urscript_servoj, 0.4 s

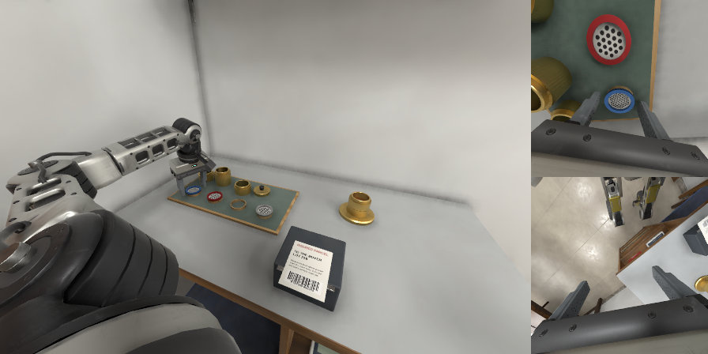R joints 123 41 -73 108 -51 115 -100, 306 -152 303, 0 0 -100, 0 100 0, 110. L joints 114 107 -107 88 -108 94 -103, 250 664 33, -3 20 -98, -99 -12 0, 66. Torso joints 389. Base. Head 52 29. Camera 96 71 389, 54 68 -49, 78 -62 0
servoj([2.1457, 0.7087, -1.2808, 1.8823, -0.8878, 2.0083, -1.7407]) # right
rq_move(0) # right
servoj([1.9895, 1.8676, -1.8638, 1.5340, -1.8934, 1.6336, -1.7905]) # left
rq_move(102) # left
set_torso([0.389])
set_base([0.000, 0.000, 0.0000])
set_head([0.8994, 0.5115])

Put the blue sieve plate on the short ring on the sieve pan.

rq_move(153) # left
set_base([0.000, 0.000, 0.0002])
set_head([0.8976, 0.5123])
